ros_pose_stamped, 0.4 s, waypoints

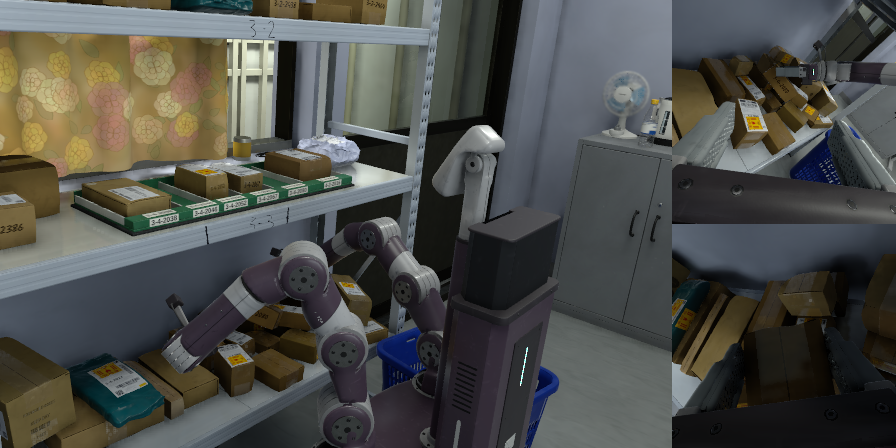R 650 -103 165, 56 61 -56, 51 -79 -35, 78. L 411 232 299, 58 -78 -23, -67 -62 42, 94. Base. Camera -564 1040 956, 60 -74 -31, -76 -64 7
right_pose: {position: {x: 0.6500, y: -0.1034, z: 0.1649}, orientation: {x: -0.866, y: -0.172, z: -0.379, w: 0.276}}
right_gripper: {position: 0.0784}
left_pose: {position: {x: 0.4114, y: 0.2319, z: 0.2994}, orientation: {x: 0.762, y: -0.190, z: 0.478, w: 0.395}}
left_gripper: {position: 0.0940}
base: {forward: 0.0000, left: 0.0000, turn_left: 0.000}

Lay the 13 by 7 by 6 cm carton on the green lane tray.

right_pose: {position: {x: 0.6357, y: -0.0451, z: 0.2004}, orientation: {x: -0.804, y: -0.053, z: -0.363, w: 0.467}}
right_gripper: {position: 0.0684}
left_pose: {position: {x: 0.4672, y: 0.1896, z: 0.2820}, orientation: {x: 0.681, y: -0.025, z: 0.467, w: 0.563}}
